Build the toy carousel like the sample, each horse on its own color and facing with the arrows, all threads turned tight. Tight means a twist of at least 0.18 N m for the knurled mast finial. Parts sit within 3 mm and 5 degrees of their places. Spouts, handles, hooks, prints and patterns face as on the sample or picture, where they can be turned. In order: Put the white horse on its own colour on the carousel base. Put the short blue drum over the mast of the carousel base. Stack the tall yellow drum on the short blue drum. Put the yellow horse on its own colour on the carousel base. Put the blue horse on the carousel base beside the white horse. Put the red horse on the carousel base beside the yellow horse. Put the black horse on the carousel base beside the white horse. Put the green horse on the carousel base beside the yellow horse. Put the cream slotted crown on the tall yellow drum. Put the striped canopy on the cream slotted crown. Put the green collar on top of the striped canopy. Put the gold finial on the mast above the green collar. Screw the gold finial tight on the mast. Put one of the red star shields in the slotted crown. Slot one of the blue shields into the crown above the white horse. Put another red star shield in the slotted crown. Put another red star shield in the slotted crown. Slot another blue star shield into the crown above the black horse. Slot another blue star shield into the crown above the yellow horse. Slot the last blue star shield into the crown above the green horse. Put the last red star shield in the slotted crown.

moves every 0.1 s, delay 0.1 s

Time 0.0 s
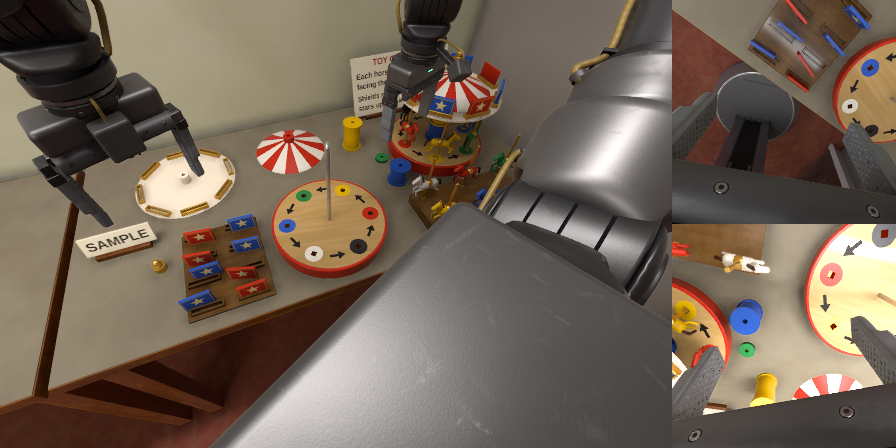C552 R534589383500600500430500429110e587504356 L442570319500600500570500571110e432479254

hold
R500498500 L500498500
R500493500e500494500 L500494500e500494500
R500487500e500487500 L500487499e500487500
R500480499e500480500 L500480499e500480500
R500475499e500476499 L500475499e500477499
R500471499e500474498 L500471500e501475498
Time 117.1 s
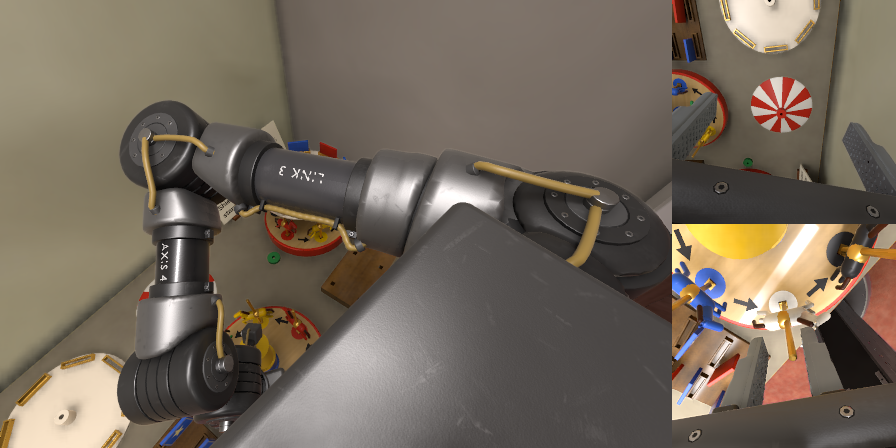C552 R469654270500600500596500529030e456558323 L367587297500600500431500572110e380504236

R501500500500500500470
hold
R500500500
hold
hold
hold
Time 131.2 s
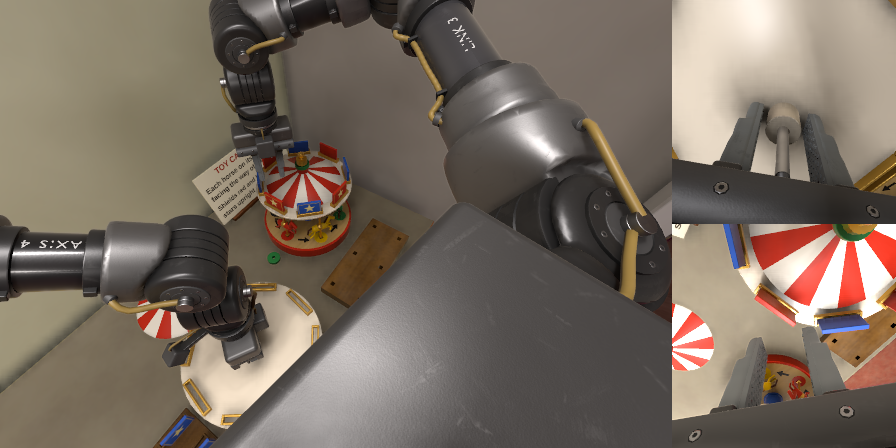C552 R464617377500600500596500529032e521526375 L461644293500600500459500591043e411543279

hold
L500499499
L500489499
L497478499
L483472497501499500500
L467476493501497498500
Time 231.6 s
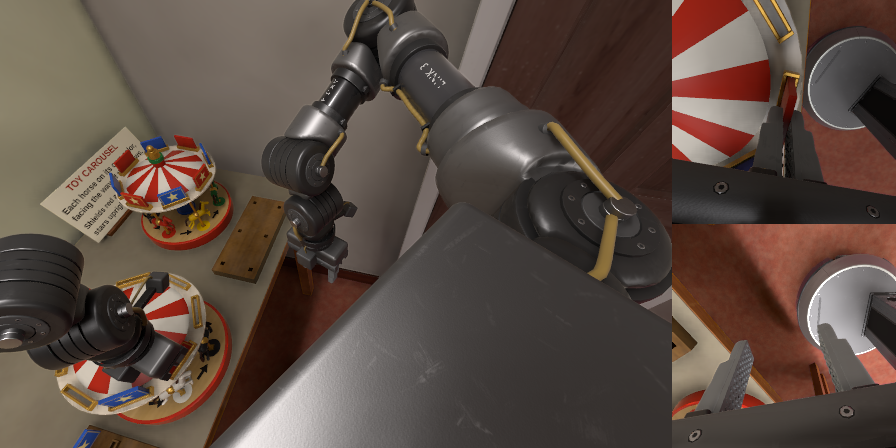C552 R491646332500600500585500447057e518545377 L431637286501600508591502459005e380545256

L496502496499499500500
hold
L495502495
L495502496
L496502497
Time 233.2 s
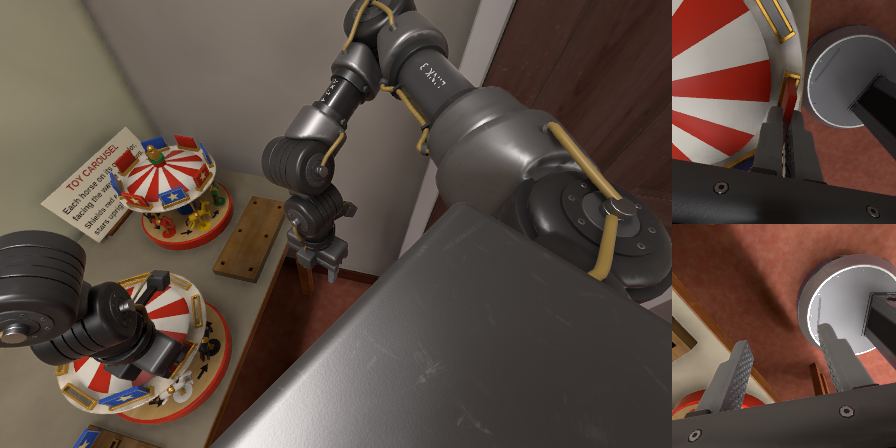C552 R491646332500600500585500447057e518545377 L431637286501600506592502460005e380545256

L500491500
hold
hold
hold
hold
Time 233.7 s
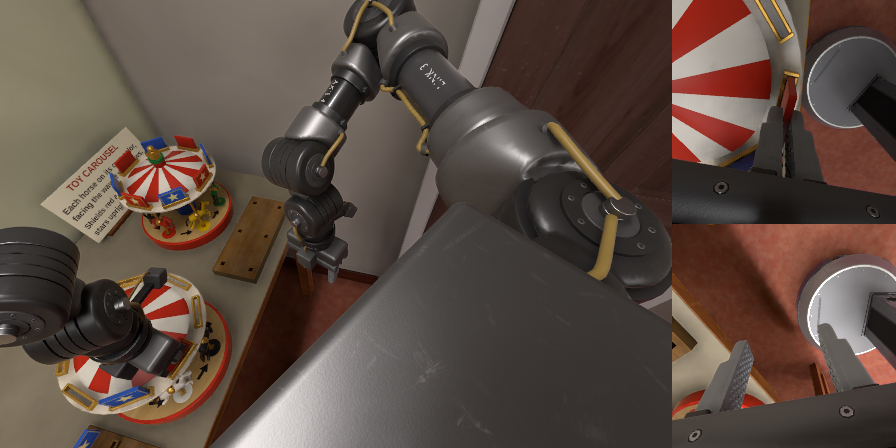C552 R491646332500600500585500447057e518545377 L431635286501600507592502460005e381542256

L500501501500500499500
L500502501500500498500
L499504500
L499505498
L499506499498500501500
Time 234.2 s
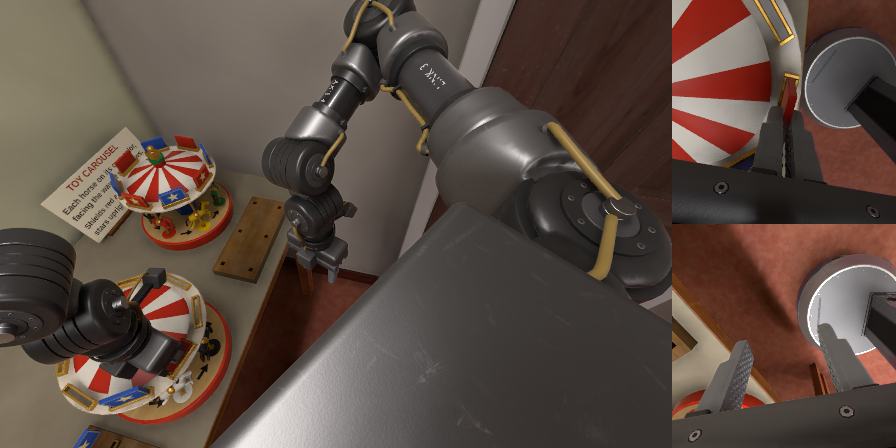C552 R491646332500600500585500447057e518545377 L431636286503600507592500460005e380543255

L500506500496500502500
L500500500500500500500
L499501499
hold
hold
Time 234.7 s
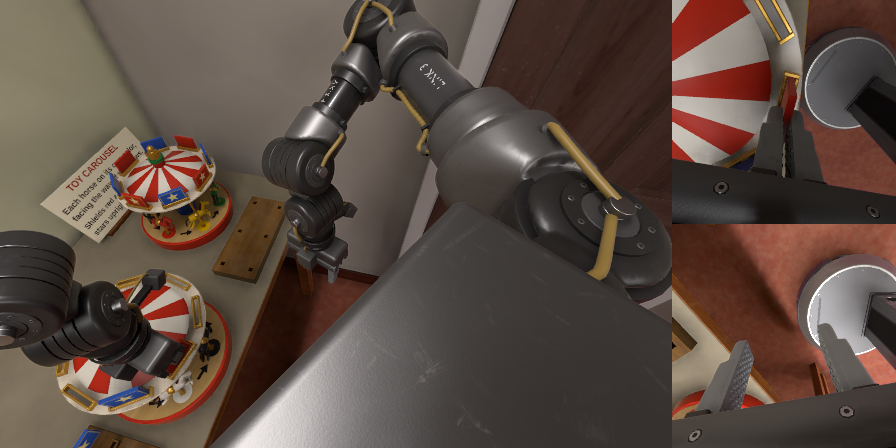C552 R491646332500600500585500447057e518545377 L430636286503600507592500460005e379543255

hold
hold
hold
L499501500
hold
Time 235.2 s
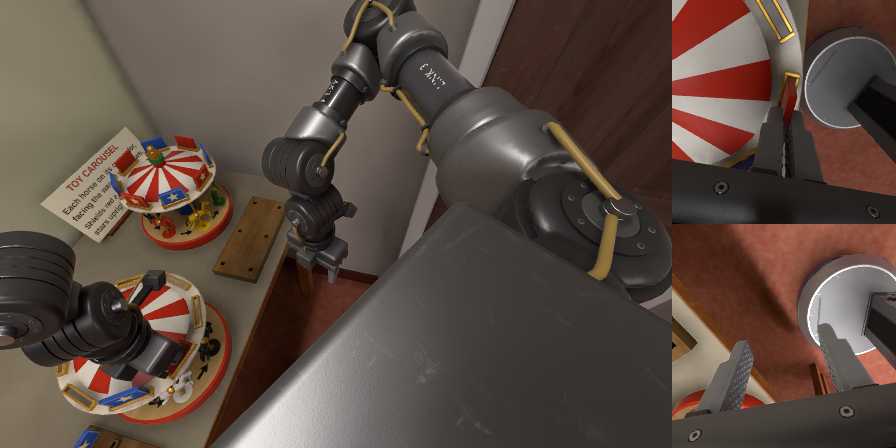C552 R491646332500600500585500447057e518545377 L430637286503600507592500460005e379544255

L499502499500500500500
hold
L500502500
L500502500
hold
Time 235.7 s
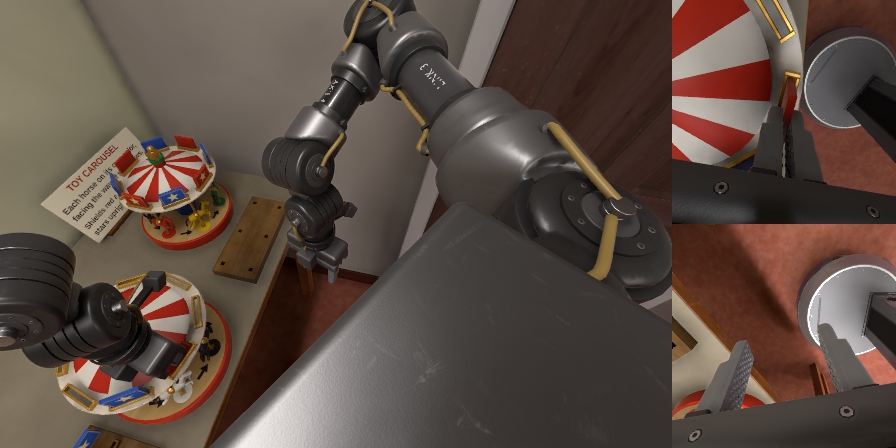C552 R491646332500600500585500447057e518545377 L430637286503600507592500460005e379544255

L500501500
L500501500
L500502500
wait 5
L500501499
L499502499
L499502500
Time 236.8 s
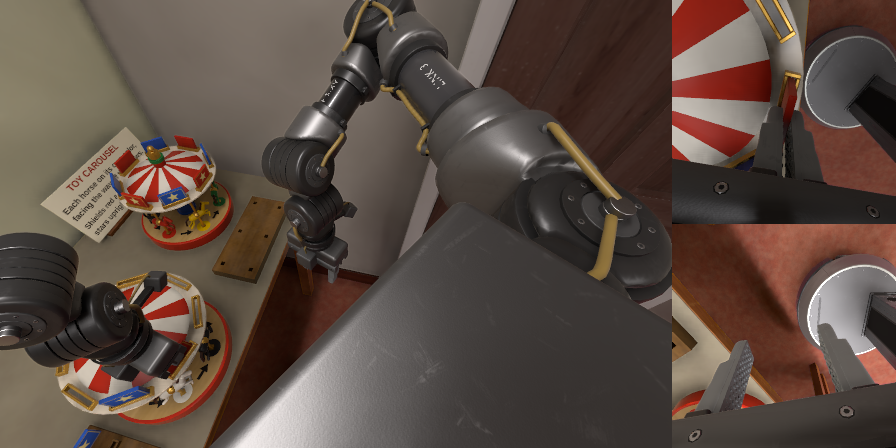C552 R491646332500600500585500447057e518545377 L430638286503600507592500460005e379545255

hold
L499501501
hold
L500502501
L501502501
hold
L501501500
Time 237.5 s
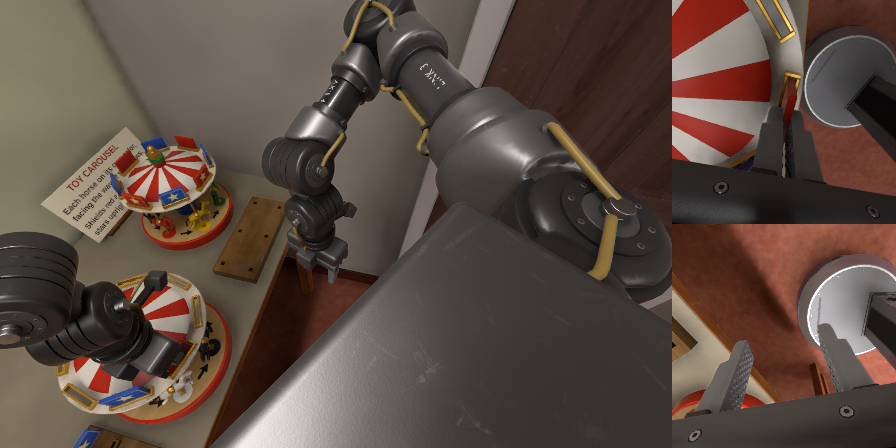C552 R491646332500600500585500447057e518545377 L430638286503600506592500460005e380545256

hold
L502502499
L501502498
hold
L500501498
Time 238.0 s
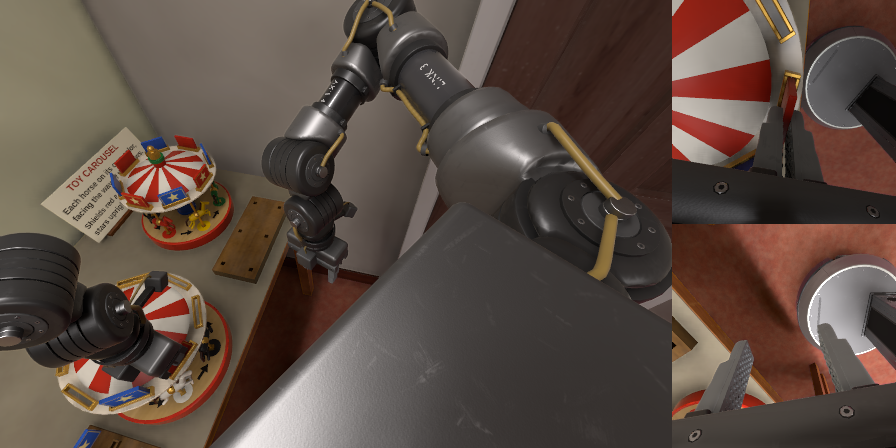C552 R491646332500600500585500447057e518545377 L430638286502600507592501460005e380544255

hold
L499502497
L498502498
hold
L497502499
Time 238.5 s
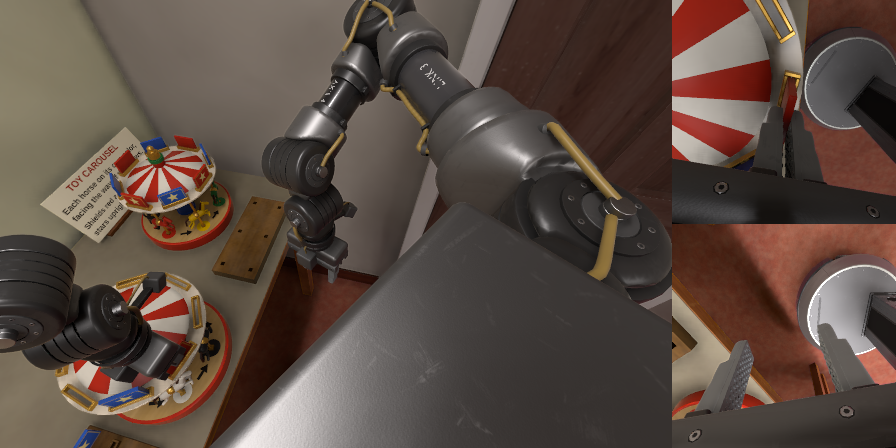C552 R491646332500600500585500447057e518545377 L430637286503600507592500460005e379545254

hold
L496502500
hold
L497502501
L497502502
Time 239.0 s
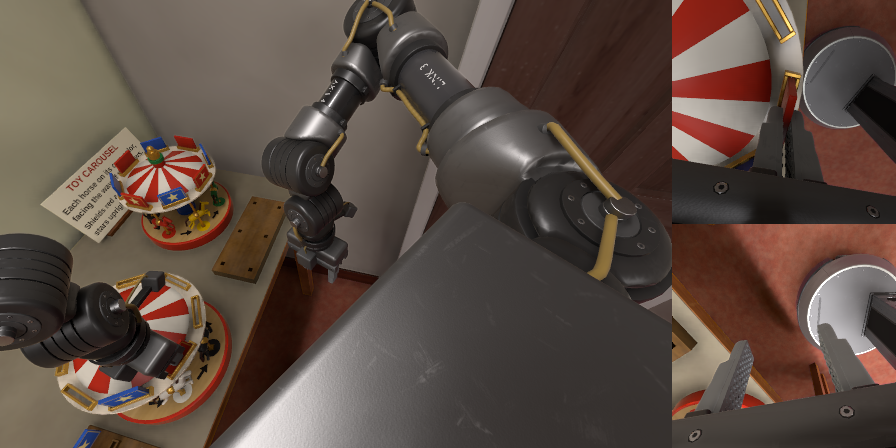C552 R491646332500600500585500447057e517545377 L430638286504600507591499460005e378545254

L498502502
L499502502
L500502502500501501500
L500502501
hold
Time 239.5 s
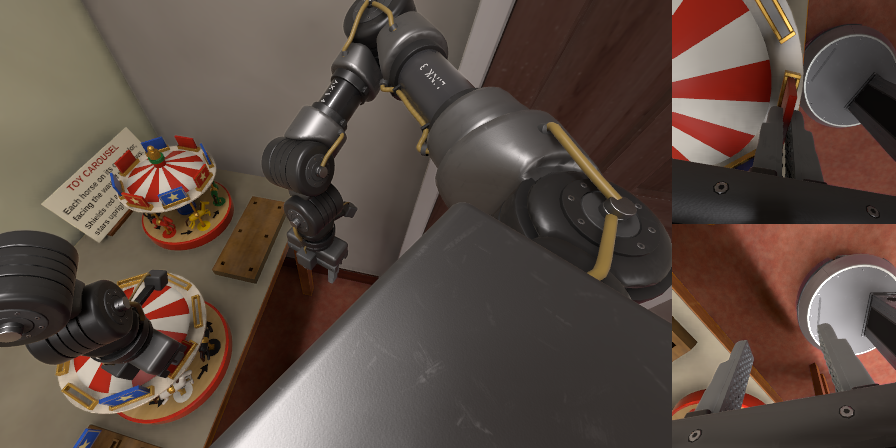C552 R491646333500600500585500447057e518545377 L430638286503600506591499459005e379545255

L500501501
hold
L500502501501499500500
hold
L500502500501499500500
hold
L501502501
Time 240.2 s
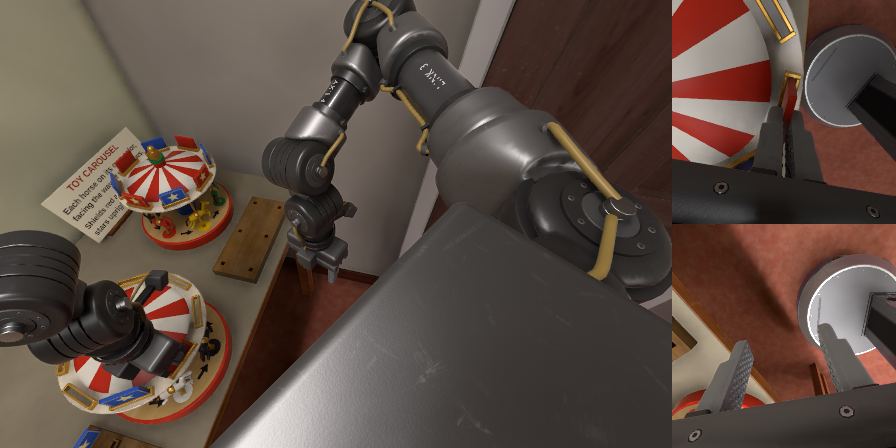C552 R491646332500600500585500447057e518545377 L430638286503600506592500460005e380545256

L502502501
L502502500
hold
L504501500
L504501499
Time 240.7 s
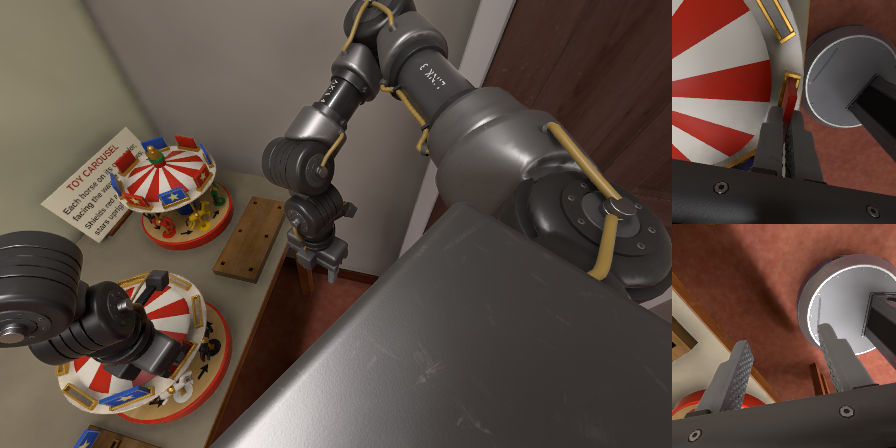C552 R491646332500600500585500447057e518545377 L431638286502600506592501460005e380545256

L504502498
L504502497
L504501496
L504501495
L503502496
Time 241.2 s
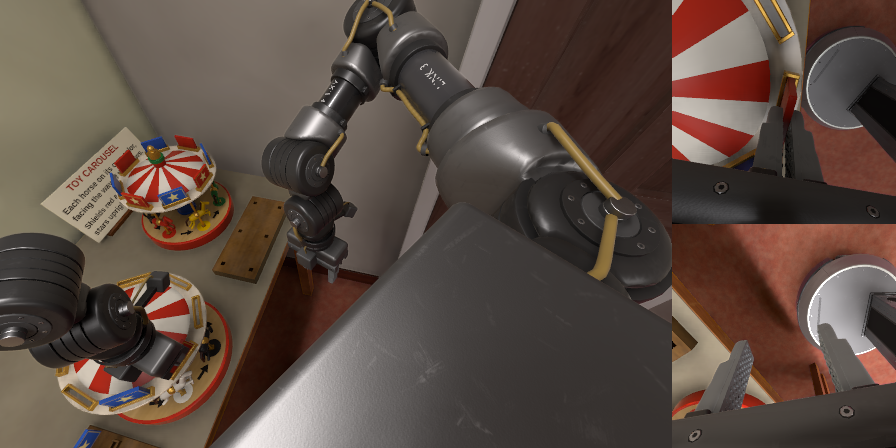C552 R491646332500600500585500447057e518545377 L431638286501600507592502460005e381545256

L501502497499500500500
L501501498500501501500
L500500499
L499499500500502500500
L499498501
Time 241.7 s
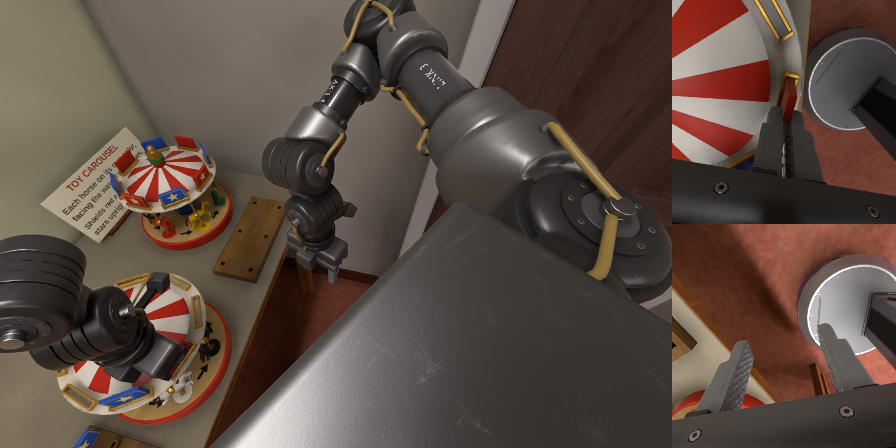C552 R491646332500600500585500447057e518545377 L431637286500600508591503460005e380544256

L499499501500500500500
L499501501500499500500
L499502501
L499503500500499500500
L499503500
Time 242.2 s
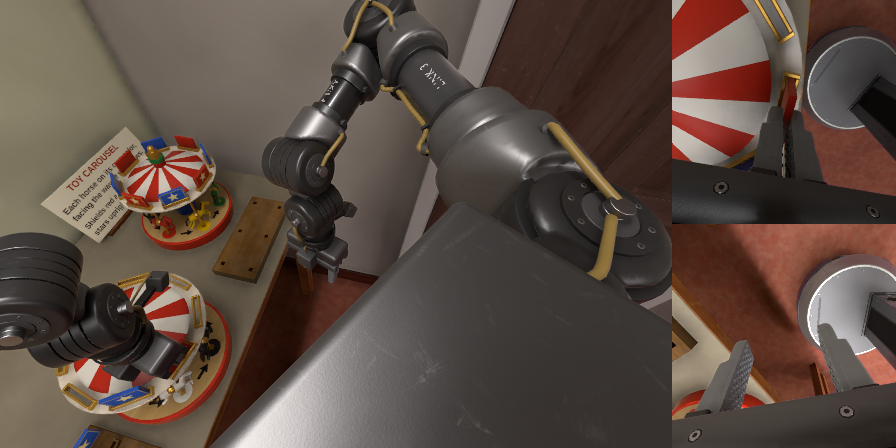C552 R491646332500600500585500447057e518545377 L430638286501600507591502459005e380545256

hold
L500502500500499500500
hold
L499502503
L499502504
L500502503
hold
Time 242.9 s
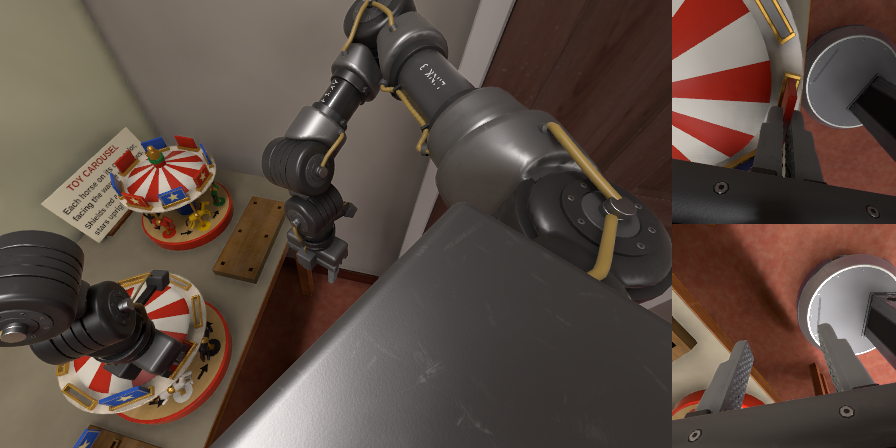C552 R491646333500600500585500447057e518545377 L430638287502600506592501460005e380545256

hold
L500501502500500500500
L500502501
L500501500500501500500
L500500501
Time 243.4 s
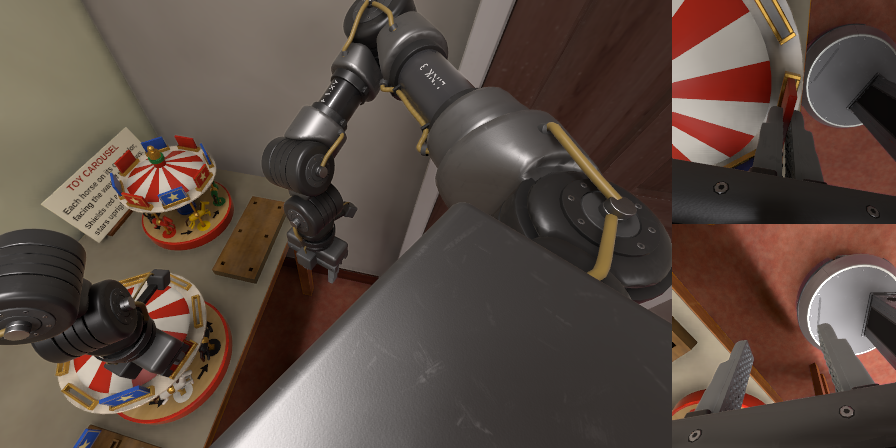C552 R491646332500600500585500447057e518545377 L431638287501600506592501460005e381545257

L501499501500500500500
L501498500
L500498499
L500500499
L500502499
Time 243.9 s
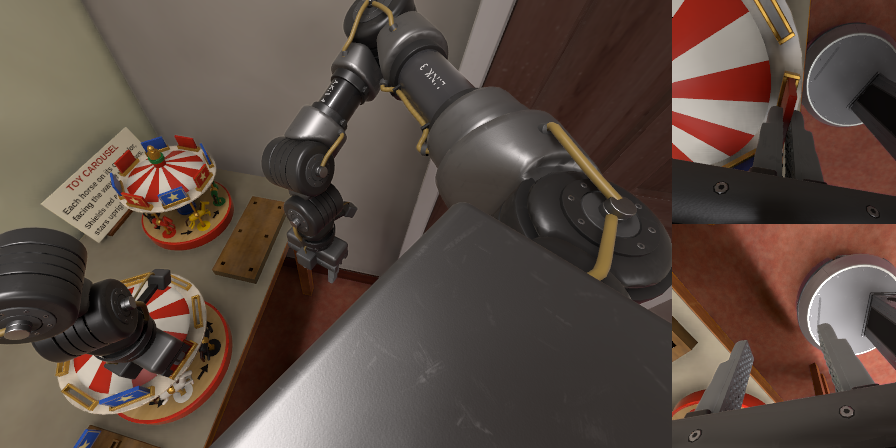C552 R491646332500600500585500447057e518545377 L431637286501600505592501460005e381544257

L500503500
L500502500
L500502500
L499502499
hold
L499502498
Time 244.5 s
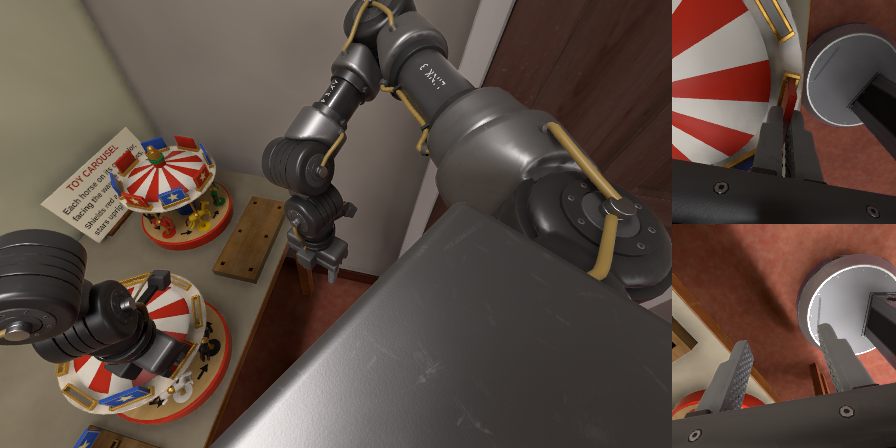C552 R491646332500600500585500447057e518545377 L431638286501600505592501460005e381545257

L498502498
L497502497
L496502497
L495502497
hold
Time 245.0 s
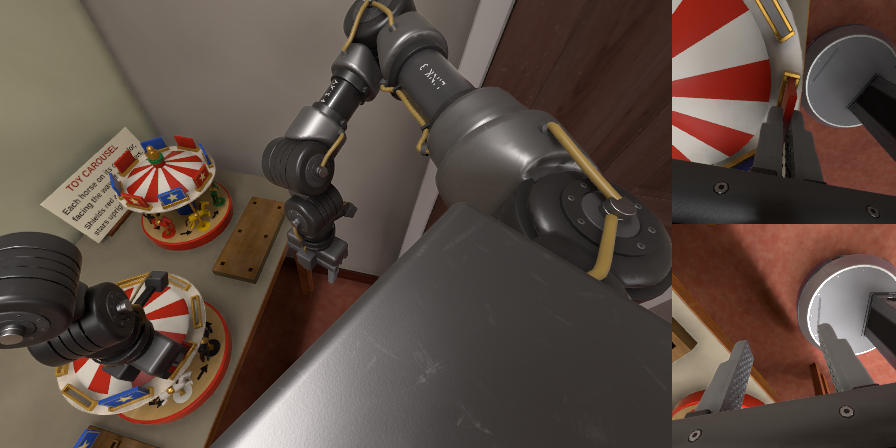C552 R491646332500600500585500447057e517545377 L430638286502600506592501460005e379545255

L494502497
L495503497
L496503498499499502500
L498502499
L499502499499498501500
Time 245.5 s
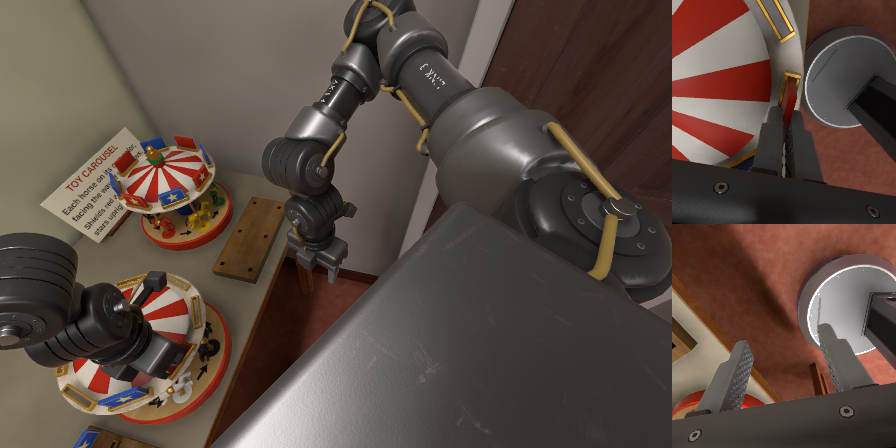C552 R491646332500600500585500447057e517545377 L430638286502600506592500460005e379545255

L500502500
L500502500500500501500
L500502500500501501500
L501502500500502500500
hold
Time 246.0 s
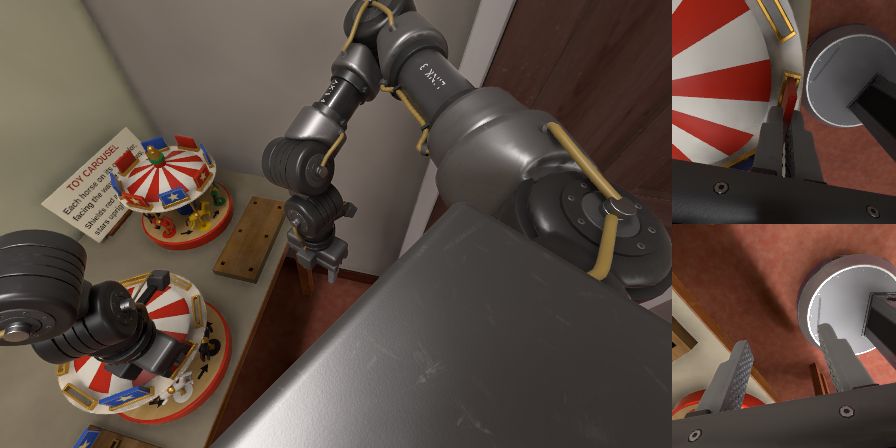C552 R491646332500600500585500447057e518545377 L431638286501600506592501460005e381545257

L500502500500501500500
L499502501
L498502501
hold
L498501501
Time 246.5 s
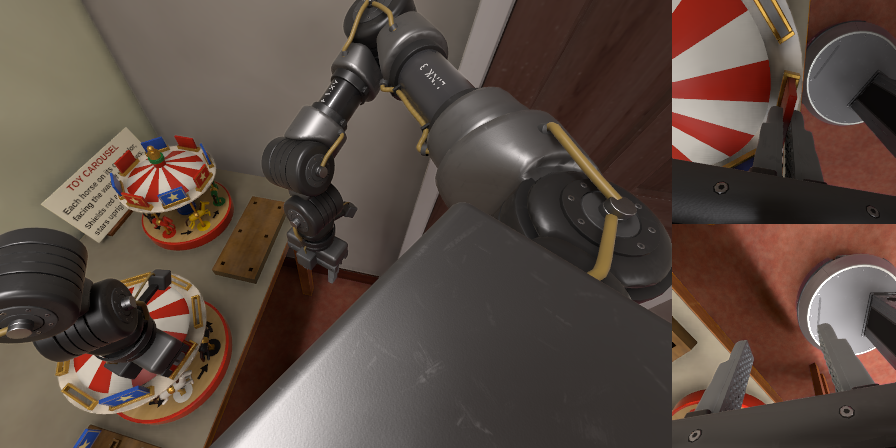C552 R491646332500600500585500447057e518545377 L430638286501600505591501459005e381545257

L497502502
L497502503
hold
L497502504
hold
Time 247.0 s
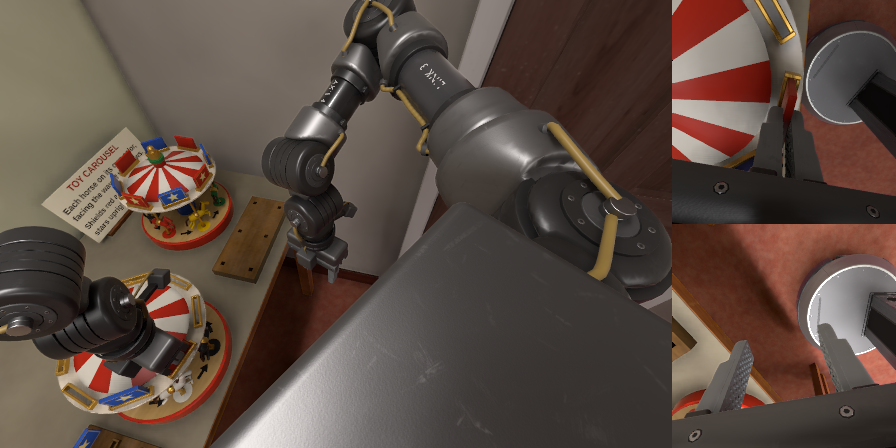C552 R491646333500600500585500447057e517545377 L430638287502600504591500459005e380545257

L498501503502499501500
L498501503502498501500
L499500502502497501500
L499499501
L500498500501499500500
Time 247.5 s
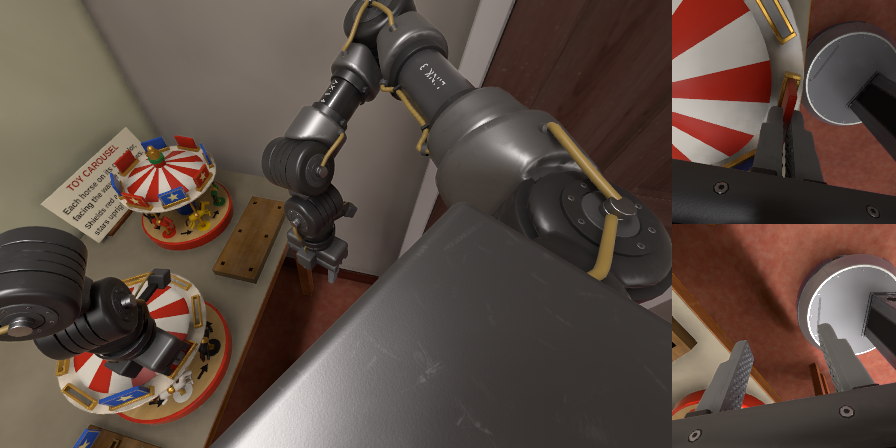C552 R491646332500600500585500447057e518545377 L430638287501600504592501461005e381545257

L500499499501501500500
L500500499501502500500
L500502499
L500503500500501500500
L500503500
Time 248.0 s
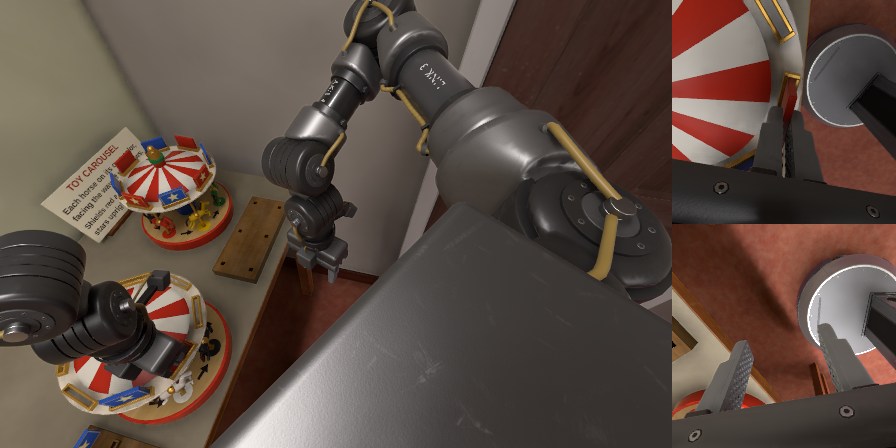C552 R491646332500600500585500447057e518545377 L431638286501600506592501460005e381545256

hold
hold
L500502500
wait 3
L501501501
L501501502
L502502502
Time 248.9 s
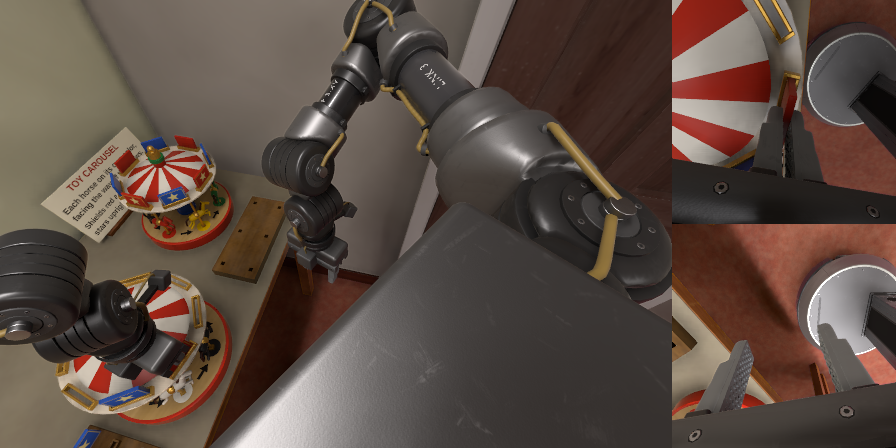C552 R491646332500600500585500447057e518545377 L431638286501600505591501459005e381545257

L502502502
L503502502
L504501503
L505501503
L506501503
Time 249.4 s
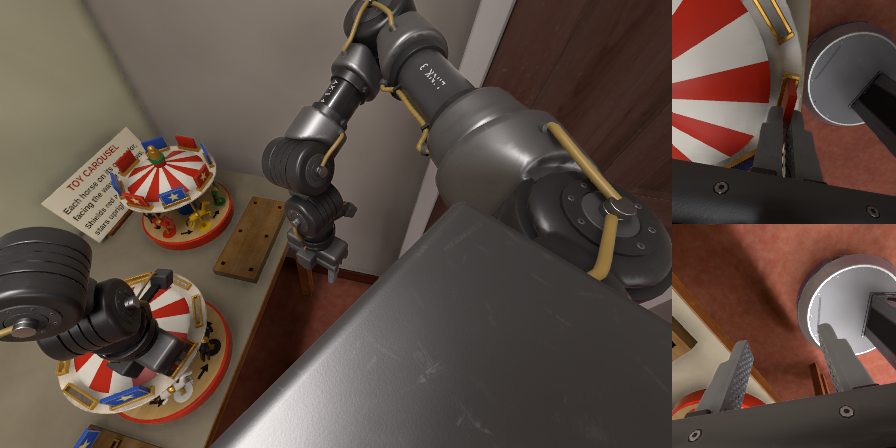C552 R491646333500600500585500447057e518545377 L431638287500600505591502459005e382545258

L505502502
L504501501501500498500
L503501500501499498500
L502501500
L501500499501498499500
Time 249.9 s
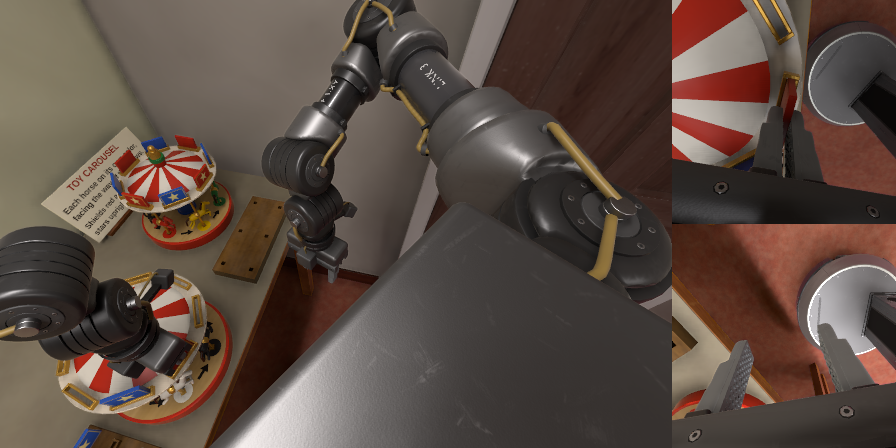C552 R491646332500600500585500447057e518545377 L431638287500600505592502460005e382545258

L500498499501499499500
L500498499
L500499499500501499500
L500501499
L500502499500501500500
